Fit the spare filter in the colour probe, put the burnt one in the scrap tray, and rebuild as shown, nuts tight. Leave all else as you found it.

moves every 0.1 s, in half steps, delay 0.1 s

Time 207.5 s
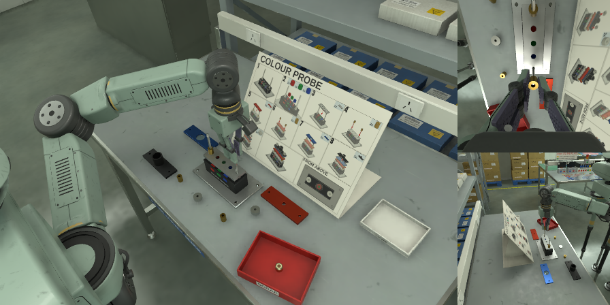C545 R484661407500600500576500565013e395615396

hold
R500520500
R500542500
R500556500e493516504
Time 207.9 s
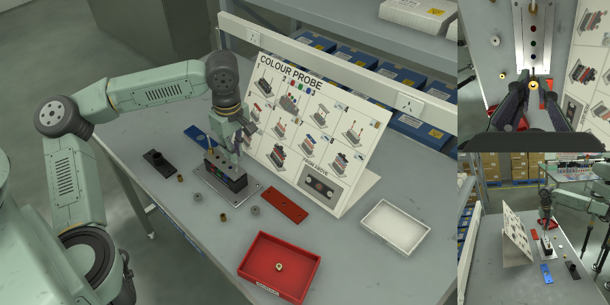C545 R484664407500600500576500565013e395617396

R500556500e493516504
R499548499e494520506
R500536500e497518506
R500520500
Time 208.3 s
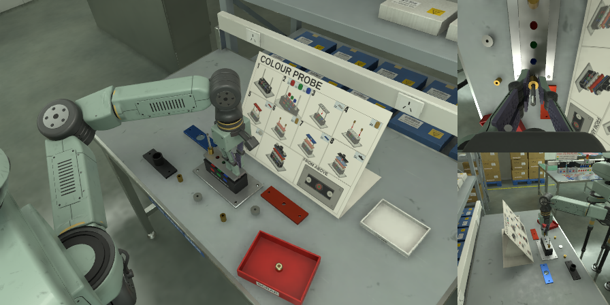C545 R484675407500600500576500565013e394620397

R500508500500500500514
hold
R499500501
hold
